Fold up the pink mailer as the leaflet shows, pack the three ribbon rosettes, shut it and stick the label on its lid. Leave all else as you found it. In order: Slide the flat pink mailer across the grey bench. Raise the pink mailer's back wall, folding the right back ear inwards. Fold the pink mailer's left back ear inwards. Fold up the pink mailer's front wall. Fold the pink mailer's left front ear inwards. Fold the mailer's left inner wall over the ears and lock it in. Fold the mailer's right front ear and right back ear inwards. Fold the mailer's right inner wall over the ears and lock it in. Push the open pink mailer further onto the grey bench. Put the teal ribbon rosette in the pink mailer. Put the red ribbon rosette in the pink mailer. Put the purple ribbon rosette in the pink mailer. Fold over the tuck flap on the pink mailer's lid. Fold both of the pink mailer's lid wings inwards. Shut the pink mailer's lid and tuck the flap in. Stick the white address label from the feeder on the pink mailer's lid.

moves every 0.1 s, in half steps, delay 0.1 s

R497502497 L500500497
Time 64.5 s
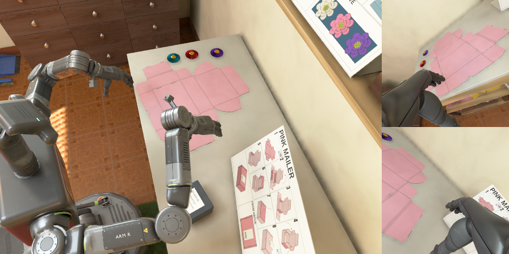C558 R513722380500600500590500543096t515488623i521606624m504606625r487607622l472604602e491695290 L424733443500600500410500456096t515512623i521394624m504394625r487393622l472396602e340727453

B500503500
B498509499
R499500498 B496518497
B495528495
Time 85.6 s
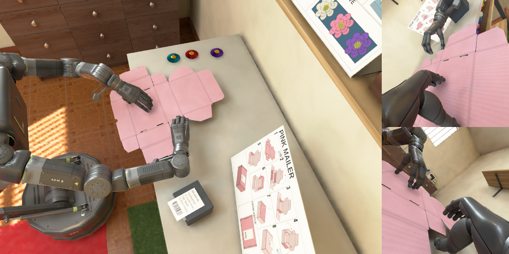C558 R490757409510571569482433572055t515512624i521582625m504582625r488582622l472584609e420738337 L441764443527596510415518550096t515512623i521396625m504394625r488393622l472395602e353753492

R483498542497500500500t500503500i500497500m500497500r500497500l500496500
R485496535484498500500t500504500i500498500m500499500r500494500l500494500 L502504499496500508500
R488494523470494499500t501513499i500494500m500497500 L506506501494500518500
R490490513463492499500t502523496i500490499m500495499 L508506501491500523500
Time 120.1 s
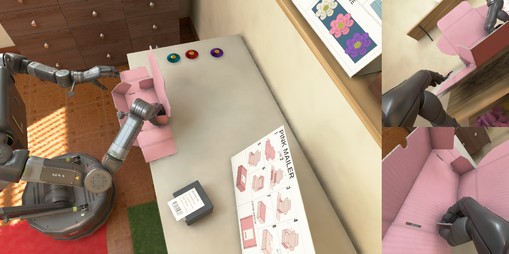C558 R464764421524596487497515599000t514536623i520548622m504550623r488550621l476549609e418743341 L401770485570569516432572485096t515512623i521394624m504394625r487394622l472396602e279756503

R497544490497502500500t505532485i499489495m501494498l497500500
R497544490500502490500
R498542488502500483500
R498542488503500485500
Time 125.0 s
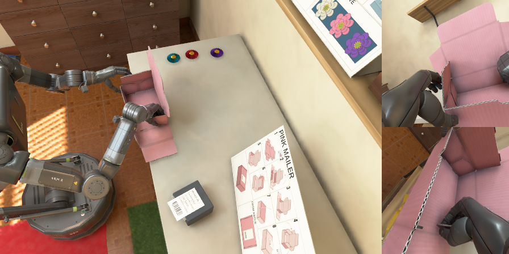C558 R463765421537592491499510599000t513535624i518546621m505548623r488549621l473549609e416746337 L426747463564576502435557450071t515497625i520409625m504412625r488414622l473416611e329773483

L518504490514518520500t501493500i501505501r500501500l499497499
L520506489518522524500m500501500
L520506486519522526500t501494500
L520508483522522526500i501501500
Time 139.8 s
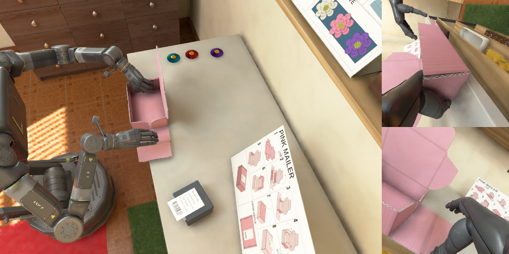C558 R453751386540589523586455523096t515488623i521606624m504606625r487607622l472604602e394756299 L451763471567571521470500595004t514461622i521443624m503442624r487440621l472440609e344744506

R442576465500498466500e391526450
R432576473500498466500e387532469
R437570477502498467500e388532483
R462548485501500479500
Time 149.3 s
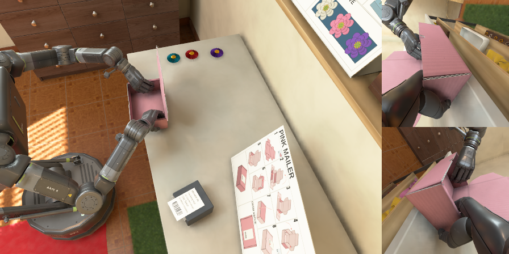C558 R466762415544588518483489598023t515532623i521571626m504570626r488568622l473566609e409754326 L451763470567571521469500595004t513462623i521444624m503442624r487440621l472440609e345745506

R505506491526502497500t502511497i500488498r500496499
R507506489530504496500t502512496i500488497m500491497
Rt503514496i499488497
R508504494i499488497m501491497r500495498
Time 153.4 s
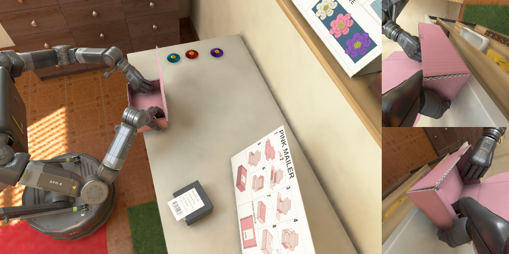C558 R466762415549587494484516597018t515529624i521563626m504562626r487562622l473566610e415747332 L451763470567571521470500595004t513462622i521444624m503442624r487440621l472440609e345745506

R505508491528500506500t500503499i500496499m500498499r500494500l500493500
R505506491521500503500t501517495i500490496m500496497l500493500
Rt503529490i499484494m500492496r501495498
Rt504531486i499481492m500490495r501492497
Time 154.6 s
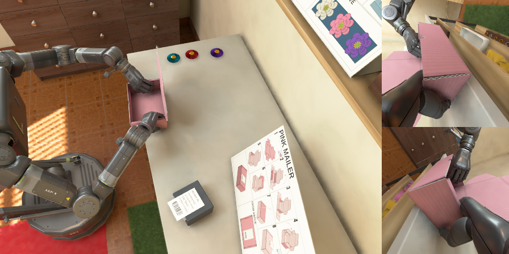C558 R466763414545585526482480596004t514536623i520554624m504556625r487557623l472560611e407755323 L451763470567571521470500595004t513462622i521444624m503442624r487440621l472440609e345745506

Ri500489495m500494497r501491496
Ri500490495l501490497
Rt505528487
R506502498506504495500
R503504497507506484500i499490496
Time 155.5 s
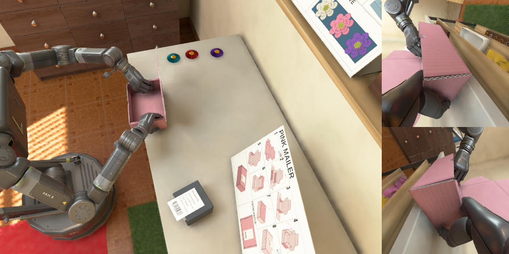C558 R466762414558577526483480596004t518535623i521553624m504556625r487558623l473560610e403759320 L451762470567571521470500595004t512461622i521444624m503441624r487440621l472440609e345745506

R501542504469504466500t501529487m500495498
R503546503477502475500t501529486i499487493m500493496r501494497l500495499
Ri499487494l500498499
Rl500499500
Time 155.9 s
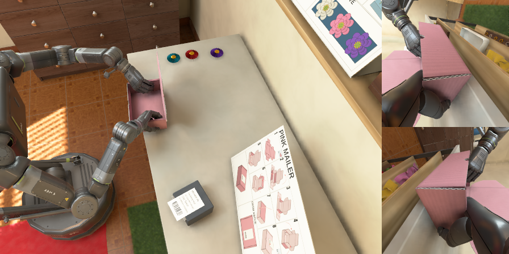C558 R466763414567573511484499599004t518535623i521554624m504555624r488555621l472555609e404759324 L451763470567571521470500595004t512461622i521444624m503441624r487440621l472440609e345745505

hold
R504540499500498484500
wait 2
R513524500499500493500t501526489i500489495m501495498r500497499 L508522501t506475488i499511495m501506497r501503499l501501500
R525508502499500498500t500521492i500492497m501497499r500498499 L523506502500500500500t505480492i499508497m501505498r501502500
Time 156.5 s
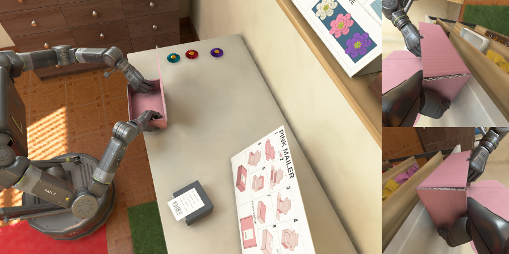C558 R466763414566574510484500599004t518535623i520554624m504555624r488555621l472555609e405758325 L451763470566572521470500595004t513461622i521443624m504441624r487440621l472440609e346744505

R554504510500500497500t500517494i500494497m500498499 L552502506t504484494i500506498m501504499
R577504512t499514495i500495498m500498499 L576504510t504486495i500505498m500503499r500501500
R584504514t499512496i500495498m500498499r500498499l501500500 L587504511t503488496i500504498m500503499l499500500
R580504512502500496500t499511496i500496498 L581504511t503489497i500503499m500502499
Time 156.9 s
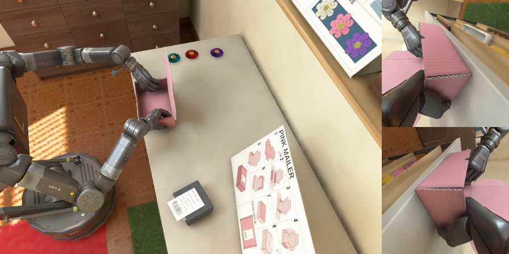C558 R477763417566574510484501599005t518535623i520555624m504555624r487555621l472555609e409755328 L462762472566572521470500595005t514462623i521443624m504441625r488440621l473440609e352743502

R566504511t499510497i500496499m500499499r500499500 L567504509t502490497
R549504506t499509497i500497499l499500500 L549504506t502493498i500502500m500501500
R525504502 L527504501t501498499i500501500m500501500r500501500
R510504500r501498499 Lt500501500i500500499m500499500r500499500
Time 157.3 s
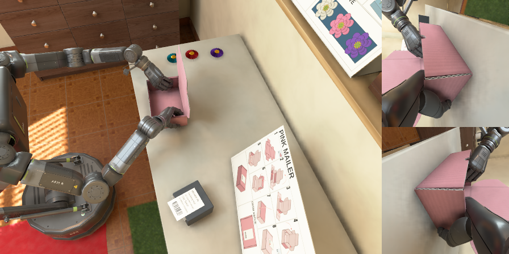C558 R490762419566574510484501599006t518534623i521555624m504556624r487556622l472555610e414750335 L474762474566572521470500595006t514462623i521442625m504440625r488439621l472439609e363738495

Ri500495499m500497500l500498499 Lt500501500i500499500r500498500l500499500
Rt499508498i500496499m500498500 Lt500501500i500498500m500498500r500497500l500497500
Rt499507499i500497499r500499500l501499500 Lt500502500i500497500m500497500r500497500l500496500
Rt499508498 Lt500503500m500497500r500497500
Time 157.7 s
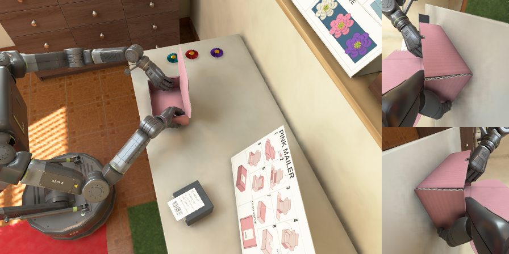C558 R490762419566574510484501599006t518534624i521554625m504555625r488555621l472555609e414749336 L475762474566572521470500595011t513465623i521440624m504438625r488437622l472437609e364738494

Rt499510497i500496499 Li500499500l500498500
Rt499508497i500497499l500499500 Lt501503500i500499500m500498500l500497500
Rt499509497i499496499m500498499r500498499 Lt501503501i500498501
Rt499510497i499496498 Lt501505501i500495501m500497500r500498500l500497500
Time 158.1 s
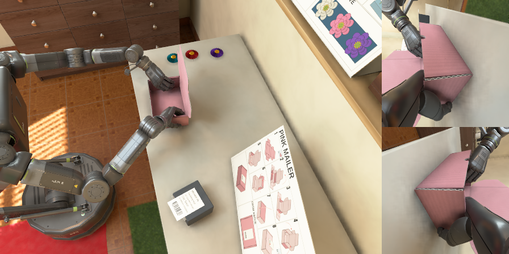C558 R490762419567574510484501599006t518534624i521555625m504555625r488555622l472555610e414749336 L475762474566572521470500595016t514468623i521439624m504436625r488435622l472434609e364738494

L500498497
Rt500510497 L497488497
L491464495t501501500l500499500
L479438494
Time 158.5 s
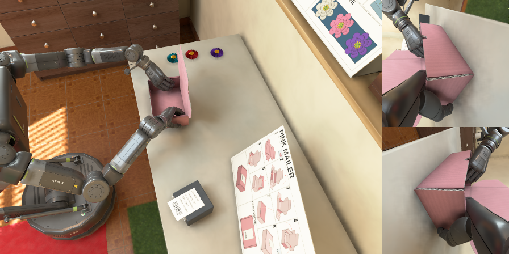C558 R490762419566574510484501599005t518534624i520555624m504555625r487555622l472555610e414749336 L475761474566572521470500595023t514472624i521434625m504433625r488433622l472432609e364738494

L472416492
Rt500508498i500497499r500499500 L468406493500498500500t500503500i500497500m500497500r500497500l500497500
Rt500503500i500499500m500499500 L477410501494486502500t500509500i500491500m500492500r500492500l500492500
Rt500499500i500501500m500501500r500501500l500501500 L486428511487472503500t500514500i500486500m500487500r500489500l500488500
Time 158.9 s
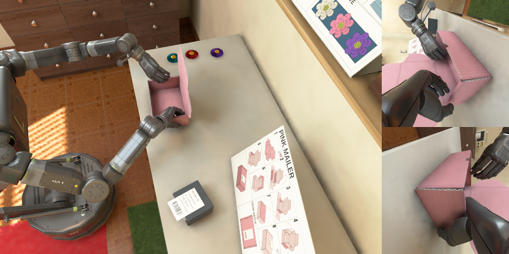C558 R490762419566574510484501599006t518534624i521555625m504555625r487555622l472555610e414749336 L469742474566572522467501594030t515476624i521431625m504430625r488429622l472428609e362731499

R500500497t500499500i500501500m500502500l500502500 L485452533484464503500t500517500i500483500m500484500r500484500l500484500
R499490498t500498500i500502500m500502500r500502500l500502500 L478476552484462503500t500518500i500483500m500483500r500482500l500483499e462496536
R489466496t500498500i500503500m500503500r500503500l500503500 L470492564483462504500t500515500i500486500m500485500r500484500l500486497
R481438495t499494500i500507500m500507500r500508500l500506500 L464498563483462504500l500493498
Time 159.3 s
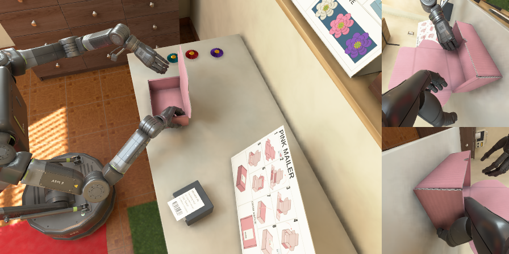C558 R489760419567574510484501599011t518531624i521557625m504558625r487557622l472557610e414749335 L465735484557577529444511582072t515496625i521409625m504410625r487409622l472407608e358729505

R472414492t498495500i500508501m500508501r500509500l500508500 L456502557483462504500i500496500
R470408489501502502500t498499500i500504501m500504501r500505500 L450504549484464503500
R473418480506510511500t498495500i500507500m500506500r500507500l501508500 L443504544484462503500
R480434472512520521500t499490500i500511500m500510500r500510500l500510500 L438506538484462503500
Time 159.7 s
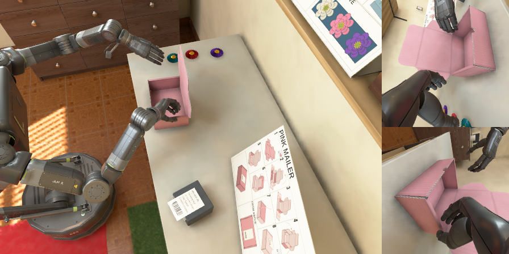C558 R485744418567574510485500599022t516527624i521564625m504564626r487565622l472565610e417745334 L456735494549581533427517566080t515501624i521405625m504405625r487405622l472404607e351731509

R486444467514526527500t499492500l500510500 L434506531483462504500
R488446466514528530500m500506500l500508499 L433506529483462504500
R486450465513528528500r500502500 L433506529484462503500
R482452463514528527500 L432508530483462504500
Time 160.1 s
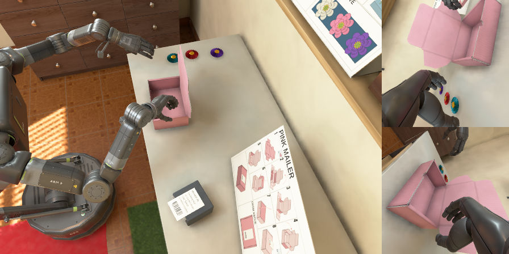C558 R481733412554584507504489599040t515519624i521575625m504574625r487575622l473576609e419740333 L443736501538586535412522541080t515501624i521405625m504405625r487405622l472404607e341733514

R479458458514528527500 L432506530483462504500
R475462453516528529500 L432504530483462504500
R471470449514528530500 L433506529484462506500
R468476449513528528500 L434506531484462506500
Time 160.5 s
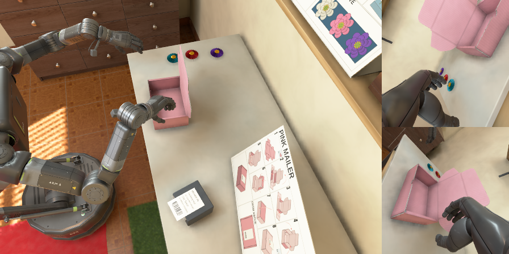C558 R475724402536593508529481594041t515519624i521575625m504575625r487575622l473577609e420738330 L427738509526591532403524510080t515501624i521405625m504405625r487405622l472404607e328734519

R468484449513528528500e497504500 L434506531483464504500
R467486447514528527500 L431506533484462503500
R466486445514526527500 L433504532484462503500
R466486445513526528500 L433506532484462506500
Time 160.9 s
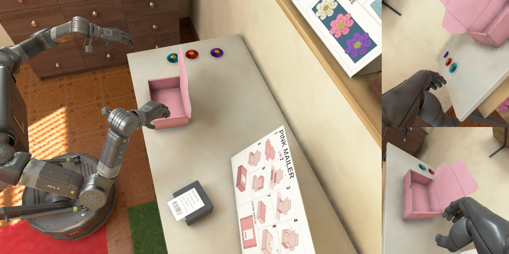C558 R469720394522597511547480586041t515519624i521575625m504575625r487575622l473577609e419739328 L415739515517595528403522486080t515501624i521405625m504405625r487405622l472404607e320734521

R466488445514528530500e500490472 L433506532483462504500
R466488445514528530500e498480450 L433506532483462504500
R466488445514528527500e494472435 L433504532483462504500
R466486445514526527500e490470438 L433504532484464506500
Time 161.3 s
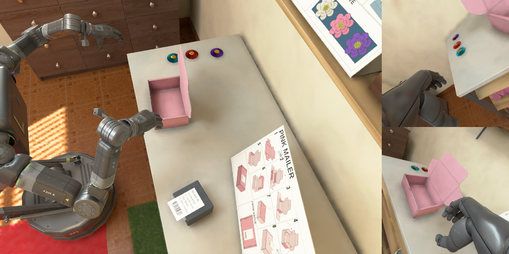C558 R461717383505598518566483573041t515519624i521575625m504575625r487575622l473577609e417738319 L401740522509598519411516458080t515501624i521405625m504405625r487405622l472404607e310731523

R464488447514526527500e488474445 L433506532484464506500
R466488445514528530500e487474446 L434506533483462504500
R466490445514528530500e482474447 L434506533484462503500e419438505
R467490447514526527500e478472445 L439506532484464503500
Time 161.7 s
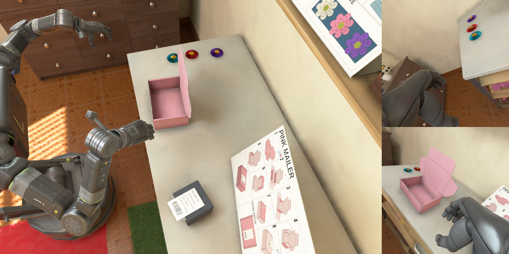C558 R453714372489595530583492555041t515519624i521575625m504575625r487575622l473577609e411733301 L385741529502600507426507433080t515501624i521405625m504405625r487405622l472404607e295722525

R470492454511522522500e483478460 L451502525487470503500
R478494464508516516500e491486479 L466502518488478502500e443408497
R489498480506508511500e502494499 L484500508e461422496
L498500501498496501500e479450497
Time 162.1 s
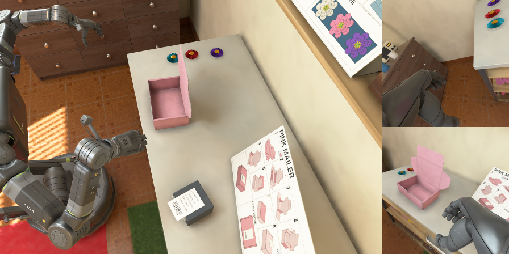C558 R448712366483591537589499545041t515519624i521575625m504575625r487575622l473577609e407730293 L377742534501600500438500422080t515501624i521405625m504405625r487405622l472404607e287712524

Le492482499
R500504497
L509498495
hold
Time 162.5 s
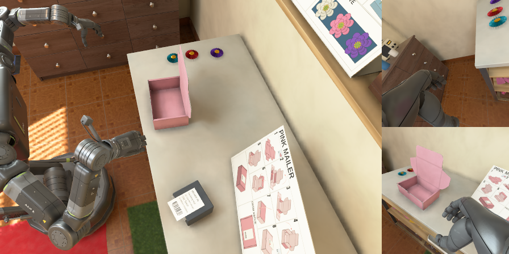C558 R448712366482591538589499545041t515519624i521575625m504575625r487575622l473577609e407731293 L376742534500600500438500421080t515501624i521405625m504405625r487405622l472404607e285708524

hold
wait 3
R496502495 L506496495
R495500494 L505496493
hold
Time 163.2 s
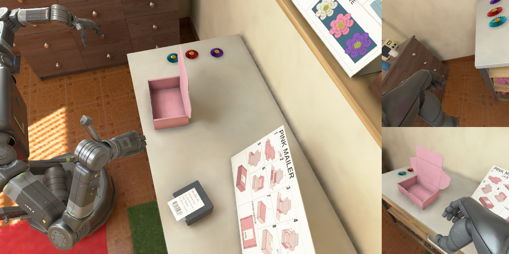C558 R448712366482591538589499545041t515519624i521575625m504575625r487575622l473577609e407731293 L376742534500600500438500421080t515501624i521405625m504405625r487405622l472404607e285708524

hold
hold
hold
B501502497
B504508487
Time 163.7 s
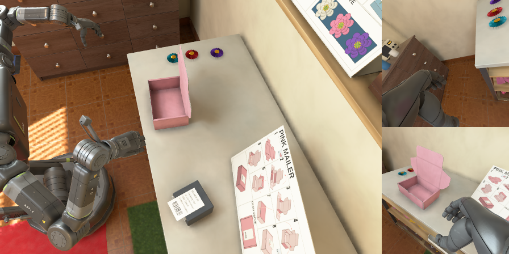C558 R447712365482591538590499545041t515519624i521575625m504575625r487575622l473577609e407730293 L376742533500600500438500421080t515501624i521405625m504405625r487405622l472404607e284706524

B509517474
B514526460
B518534449
B521540440
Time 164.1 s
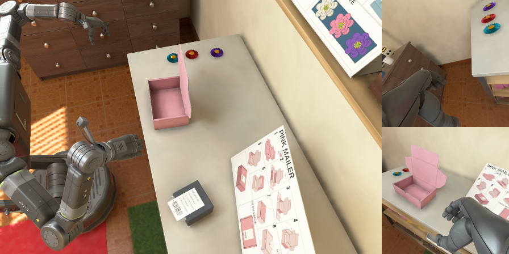C558 R446712363485591539593499537041t515519624i521575625m504575625r487575622l473577609e402730294 L389741536501600500432500427080t515501624i521405625m504405625r487405622l472404607e294706532

B524545431
B526548425
L509498492 B529550420
B529550421
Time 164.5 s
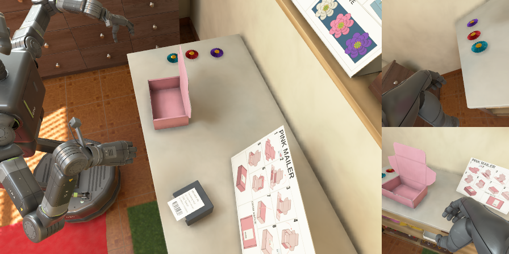C558 R441712357494591542598499518041t515519624i521575625m504575625r487575622l473577609e385730299 L420741539501600500419501442080t515501624i521405625m504405625r487405622l472404607e325706554

B529550421
B527548425
B526546428
L500494497 B523541435
